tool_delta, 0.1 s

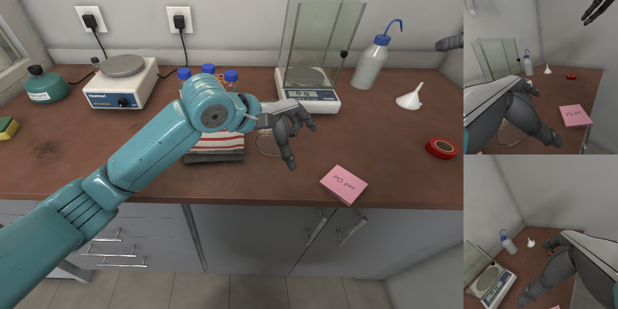R 318 112 284, -25 58 77, 97 18 18, 96, tips 15 -12 123, 21 106 124, 4 106 125. L 144 310 311, 59 78 -21, -54 18 -82, 64, tips 15 7 124, 15 -101 125, 6 -44 74. Camera 1309, 0 74 67, 100 0 0

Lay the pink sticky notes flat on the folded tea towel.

R500500500500500500500 L527489528484509504499t500500500i500500500m500500500
